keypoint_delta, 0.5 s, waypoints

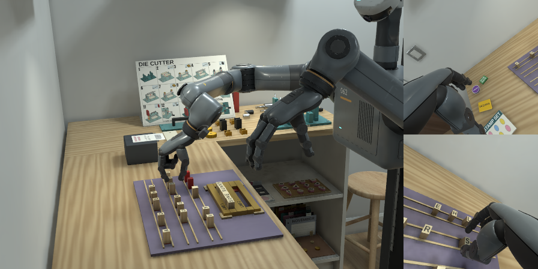R -103 560 1342, 0 100 -1, -100 0 9, 13, tips 17 26 124, 25 66 125, 6 44 75, -13 40 66. L 141 339 901, 0 100 0, 97 0 26, 96, tips 17 13 122, 29 -106 123, 6 -107 125, -18 -107 121. Camera 1449, -1 31 95, 100 4 0

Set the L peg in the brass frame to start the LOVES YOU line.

R436503499499501501499500500t500500500i500500500m500500500r500500500 L500500500500500500500500500
